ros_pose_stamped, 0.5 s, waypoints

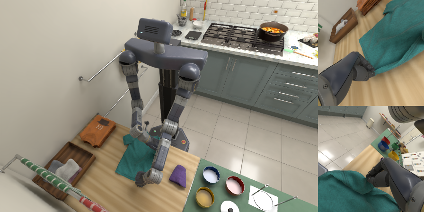R 367 122 845, -1 9 -100, -14 99 9, 0, tips 14 43 124, 22 50 126, 5 47 124, -12 47 122, -28 49 109. L 587 132 813, -1 11 -99, -10 99 11, 0, tips 14 -41 125, 20 -52 126, 4 -51 126, -12 -47 122, -28 -49 109. Base. Camera 813 411 1899, -58 -33 -75, -44 90 -6
right_pose: {position: {x: 0.3674, y: 0.1224, z: 0.8455}, orientation: {x: 0.070, y: -0.997, z: -0.044, w: 0.003}}
right_gripper: {position: 0.0000}
right_thumb: {thumb_x: 0.0143, thumb_y: 0.0430, thumb_z: 0.1242}
right_index: {index_x: 0.0223, index_y: 0.0498, index_z: 0.1256}
right_middle: {middle_x: 0.0051, middle_y: 0.0472, middle_z: 0.1244}
right_ring: {ring_x: -0.0122, ring_y: 0.0465, ring_z: 0.1218}
right_little: {little_x: -0.0280, little_y: 0.0491, little_z: 0.1089}
left_pose: {position: {x: 0.5866, y: 0.1318, z: 0.8132}, orientation: {x: 0.050, y: -0.997, z: -0.057, w: 0.004}}
left_gripper: {position: 0.0000}
left_thumb: {thumb_x: 0.0136, thumb_y: -0.0410, thumb_z: 0.1251}
left_index: {index_x: 0.0197, index_y: -0.0518, index_z: 0.1260}
left_middle: {middle_x: 0.0038, middle_y: -0.0507, middle_z: 0.1256}
left_ring: {ring_x: -0.0125, ring_y: -0.0467, ring_z: 0.1218}
left_little: {little_x: -0.0280, little_y: -0.0491, little_z: 0.1094}
base: {forward: 0.0000, left: 0.0000, turn_left: 0.000}

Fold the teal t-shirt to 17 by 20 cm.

right_pose: {position: {x: 0.3653, y: 0.1180, z: 0.8526}, orientation: {x: 0.053, y: -0.997, z: -0.050, w: 0.004}}
right_thumb: {thumb_x: 0.0186, thumb_y: 0.0711, thumb_z: 0.1104}
right_index: {index_x: 0.0188, index_y: 0.0318, index_z: 0.1171}
right_middle: {middle_x: 0.0049, middle_y: 0.0423, middle_z: 0.1215}
right_ring: {ring_x: -0.0122, ring_y: 0.0472, ring_z: 0.1218}
left_pose: {position: {x: 0.5871, y: 0.1296, z: 0.8165}, orientation: {x: 0.050, y: -0.996, z: -0.067, w: 0.005}}
left_thumb: {thumb_x: 0.0183, thumb_y: -0.0722, thumb_z: 0.1104}
left_index: {index_x: 0.0194, index_y: -0.0334, index_z: 0.1182}
left_middle: {middle_x: 0.0046, middle_y: -0.0426, middle_z: 0.1212}
left_ring: {ring_x: -0.0124, ring_y: -0.0474, ring_z: 0.1218}
base: {forward: -0.0003, left: 0.0000, turn_left: 0.000}
